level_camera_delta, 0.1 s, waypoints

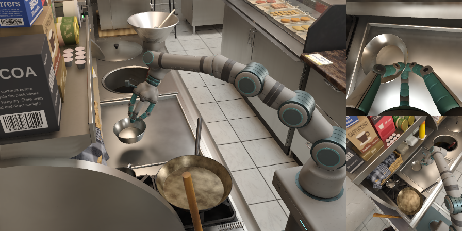R -179 870 1242, -46 83 -32, 7 39 92, 0, tips 0 -11 178, 5 5 177, -7 6 177. Camera 1840, 0 57 82, 100 0 0

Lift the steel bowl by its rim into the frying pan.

R521478469501501501535t500531478i466479465m534479467
